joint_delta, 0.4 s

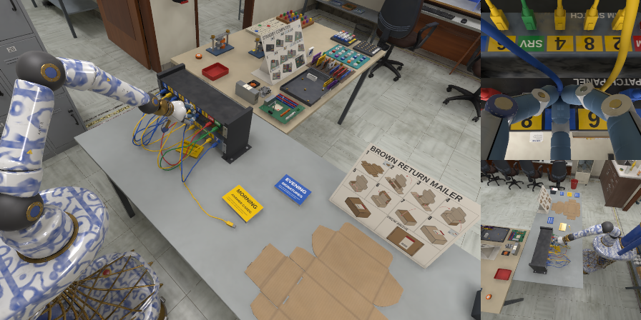R joints -34 44 -27 100 -16 -8 -21, 713 112 186, 75 -1 -66, 34 86 38, 2, tips 0 -11 147, 10 4 146, -4 2 145. Torso joints 584. Base. Camera 167 -582 944, 52 38 -77, 67 -74 8

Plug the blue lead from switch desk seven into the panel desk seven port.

R519517517463495514501498t500507497i493498496m505497497 B500500500
